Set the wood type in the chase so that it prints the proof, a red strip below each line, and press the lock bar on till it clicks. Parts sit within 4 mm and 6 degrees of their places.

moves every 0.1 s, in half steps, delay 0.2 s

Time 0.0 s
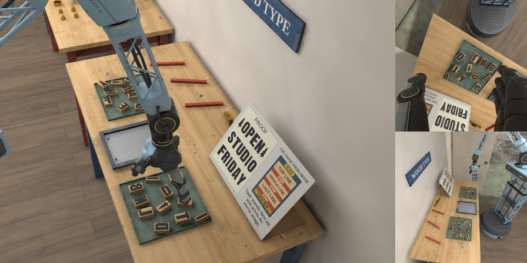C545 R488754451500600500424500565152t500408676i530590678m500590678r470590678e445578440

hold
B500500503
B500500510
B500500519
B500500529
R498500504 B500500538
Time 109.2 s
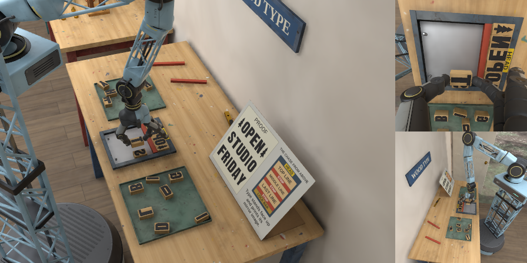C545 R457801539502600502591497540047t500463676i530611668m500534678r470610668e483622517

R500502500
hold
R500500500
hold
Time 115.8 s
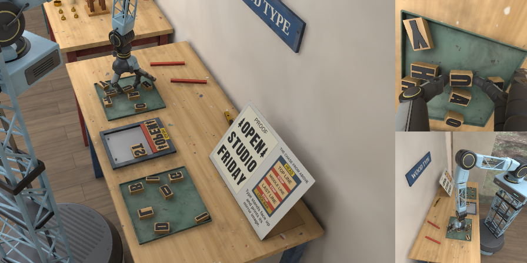C545 R435812633503600502580497560049t500462676i530619662m500535678r470624657e446630607

Rt500501500i500504496m500497500r500498502
Ri500503498r500497503
Rt500502500i500502498r500496503
Rt500503500i500502499
Rm500497499r500498502
Ri500497502r500496503
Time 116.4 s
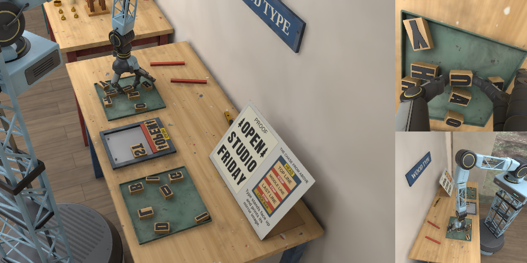C545 R435812633503600502580497560048t500463676i530620661m500534678r470620661e446630607

R500496500i500498501
R500480500
R501460498500498500500
R502444487500486500500
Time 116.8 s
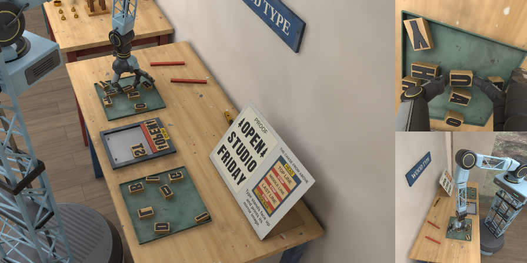C545 R435810633503600502580497560048t500463676i530614666m500534678r470616664e446629607

R504444471500472500500
R510464450500452500500
R514488434500436500500
R517498420499426502500e543494452
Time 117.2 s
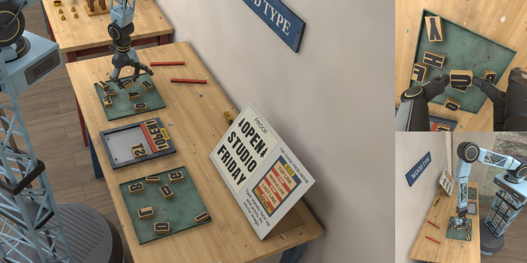C545 R437799626503600503561496579048t500463676i530614666m500534678r470616664e445618603

R517498413499422502500e547496447
R518498412500418500500
R517498413500418500500
R517500413499418502500
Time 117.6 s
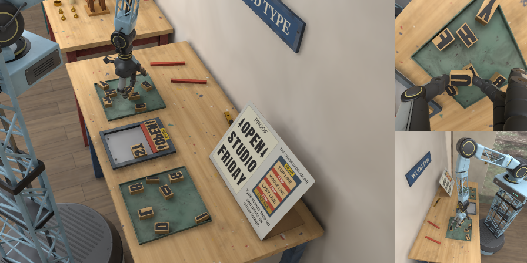C545 R440799610501600504513496599048t500463676i530614666m500534678r470616664e455616591

R519498414499418502500
R519498414499418502500e527496457
R516498415500418500500
R517498413500418500500
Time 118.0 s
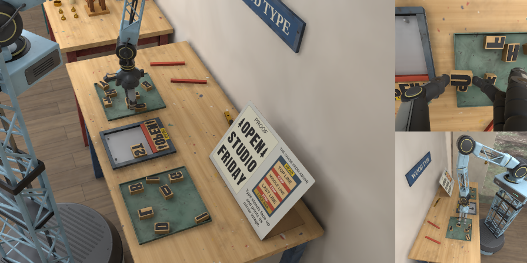C545 R444799591498600503452496588048t500463676i530614666m500534678r470616664e462615581

R518498416500418500500
R518498416500418500500
R517498413497418500500
R517498413497418500500
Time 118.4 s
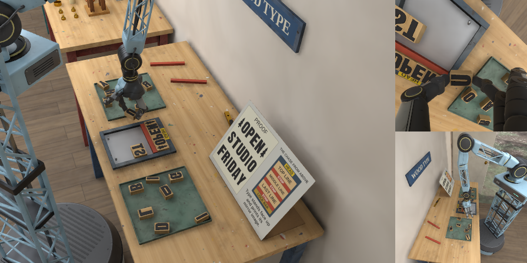C545 R448798573496600502409496542048t500463676i530614666m500534678r470616664e467615572

R518498416500418500500e513502475
R516498422500424500500e511504478
R515498429498432499500e499506504
R510506450498452499500e495516524
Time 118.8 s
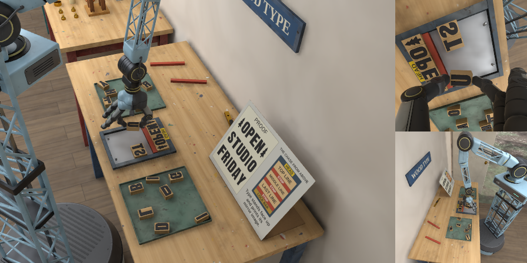C545 R452798554496600499402496482048t500463676i530614666m500534678r470616664e469615567

R503516475498476499500e497526528
R503520492498492499500e496524529
R501518498e495522524
R499512502e496516519
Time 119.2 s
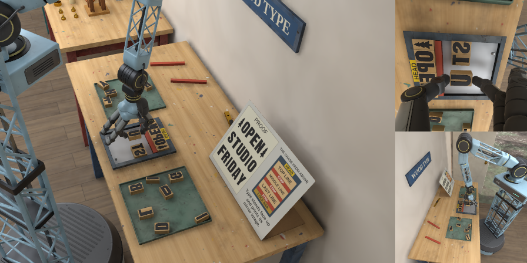C545 R453801547497600498409496459048t500463676i530614666m500534678r470616664e469619571

R499506502e495510516
R500504500e496506512
Re498506506
hold
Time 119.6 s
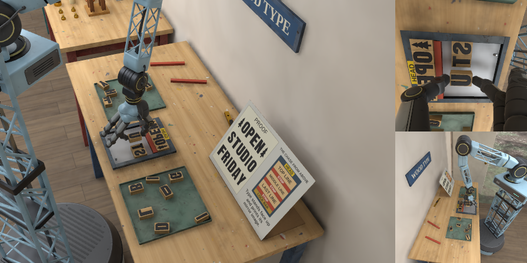C545 R453803547497600497409496459048t500463676i530614666m500534678r470616664e468622574

R500500500
hold
hold
R498510499503498500500
R497522498504498498500
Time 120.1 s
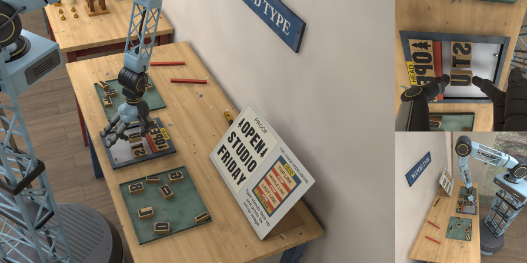C545 R453803547497600498409496459048t500463676i530614666m500534678r470616664e468622574

R498530499
R500532500
R501524498
R501512496
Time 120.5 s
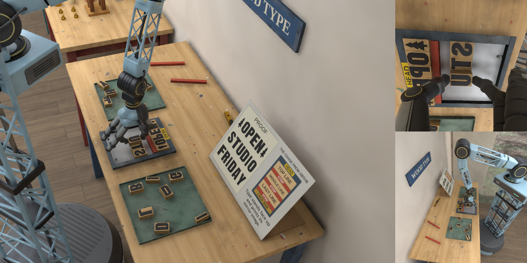C545 R453809547498600499409498459048t500463676i530614666m500534678r470616664e470629576

R504504495
R502502497
hold
hold
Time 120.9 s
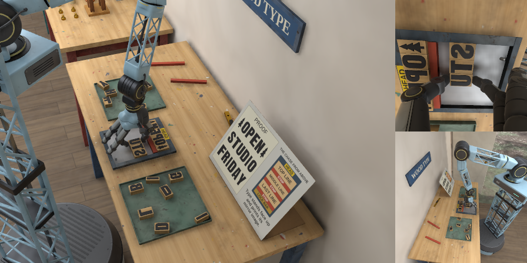C545 R453811546498600499409498459048t500463676i530614666m500534678r470616664e470631576

hold
Rt500501500i500503498m500499500
Rt500501500i500501500m500499500
Rt500499500m500501500
R500496500
R500480500t500498500m500501500
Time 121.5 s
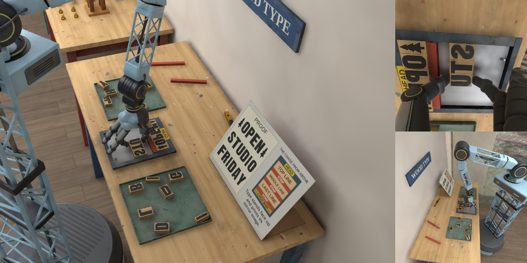C545 R453811546498600499409498459048t500463676i530614666m500534678r470616664e470631576

R501462496500504500500t500498500m500502500
R506454482500518500500t500497500m500503500
R511456466500534500500i500505496r500504497
R518472446500554500500i500508494r500506495e524466421
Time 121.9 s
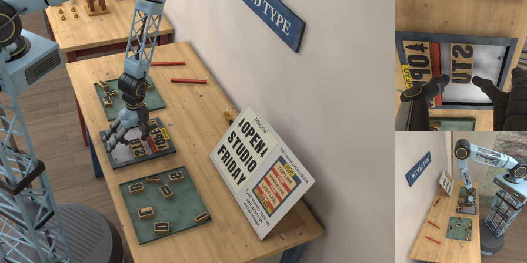C545 R454804545498600499407498464053t500461676i530614666m500537678r470616664e470623572

R523488432500568500500i500508493r500507495e533484402
R526496427502572501500i500506495r500505496e538490379
R528498426502574501500i500504497r500503497e534490371
R524498423500576500500e525492382
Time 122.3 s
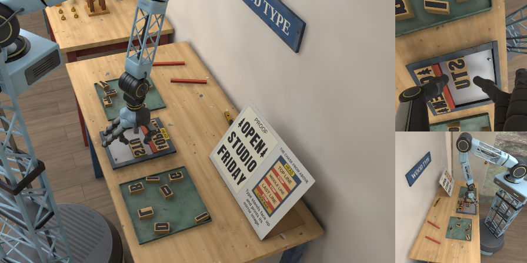C545 R458800534498600500400498503055t500459676i530621660m500538678r470622659e476618552

R524498423500578500500r500501499e517494396
R526498422500578500500i500501499e511494391
R527498423500576500500e505490379
R526496422502574501500e498488372
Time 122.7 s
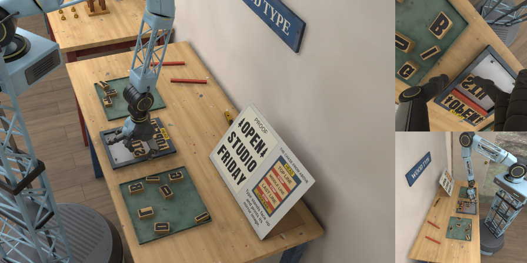C545 R464800517498600501418498557055t500459676i530623659m500538678r470624657e481617527

R524496423502576501500e491490368
R528498421500580500500e484492371
R527498420500580500500e478494379
R527496420500580500500e472494387
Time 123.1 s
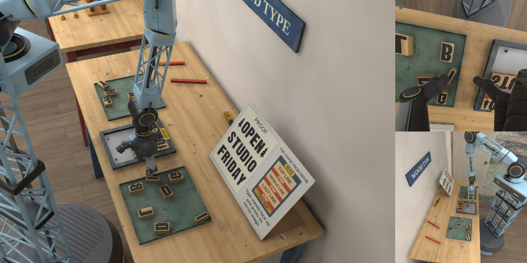C545 R470799498499600502471497596056t500459676i530623659m500538678r470625657e479615500

R527496420500580500500e470496396
R527498420501580498500e471498409
R527498420501580498500e471500419
R527498420500580500500
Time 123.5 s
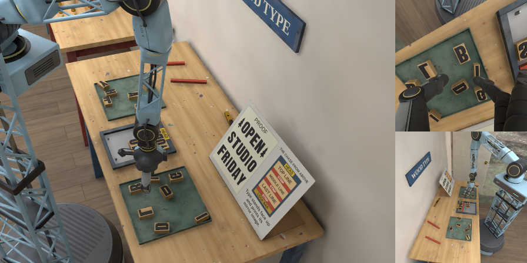C545 R475798483500600502524497597056t500459676i530623659m500538678r470625657e473614478

R527496420500580500500
R527498420500580500500
R527498420500580500500
R524498423500576500500
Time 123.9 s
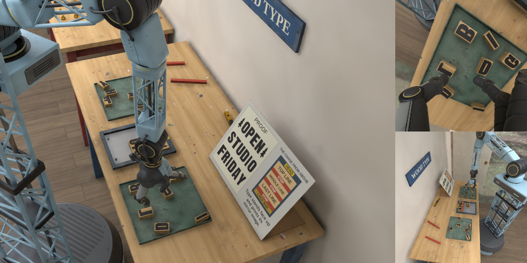C545 R481798465502600502575497566056t500459676i530623659m500538678r470625657e467614465

R523498432498568499500
R518502449498550499500
R510512473500528497500
R504518488500512500500
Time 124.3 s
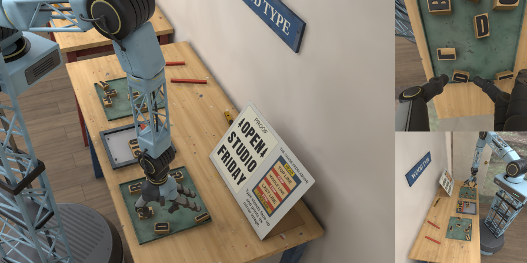C545 R487798450503600500599497517056t500459676i530623659m500538678r470625657e465615459

R501516496
R500510500
hold
hold
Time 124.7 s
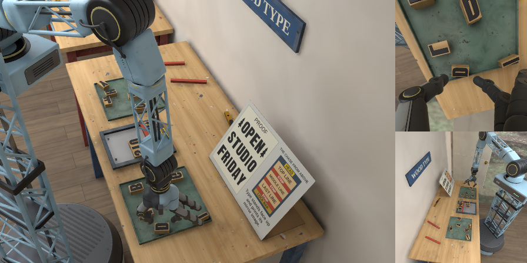C545 R488801447503600500600497508056t500459676i530623659m500538678r470625657e466619458

R500500500
hold
hold
hold
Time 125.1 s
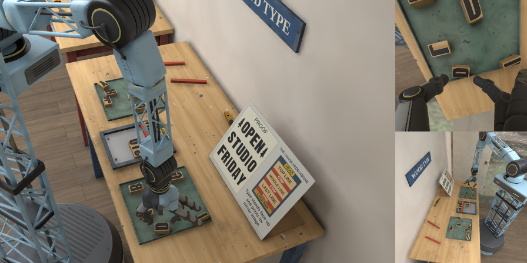C545 R488801447503600500600497508056t500459676i530623659m500538678r470625657e466619458

R499514502
R500528503
R500536503
R500534500
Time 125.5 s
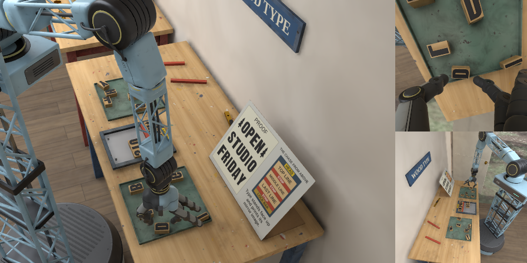C545 R488804447503600500600497508056t500459676i530623659m500538678r470625657e466622457

R499530502
R499524502
R500514500
hold
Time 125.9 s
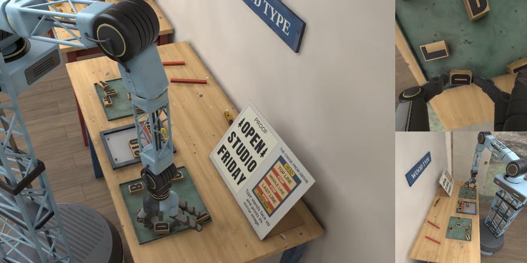C545 R488811448503600500600497508056t500459676i530623659m500538678r470625657e468628456

hold
hold
Rt500504500m500496500
Rt500505500m500495500
Rt500505500m500495500
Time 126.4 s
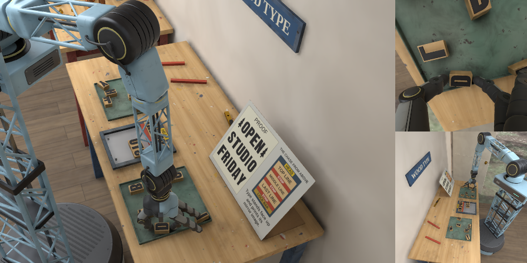C545 R488812447503600500600497508055t500459676i530623659m500538678r470625657e468629456

Rt500505500m500495500
Rt500502499i500501499m500497499r500499501
Ri500499500m500497499r500496504
Ri500498501r500494505
Ri500499501
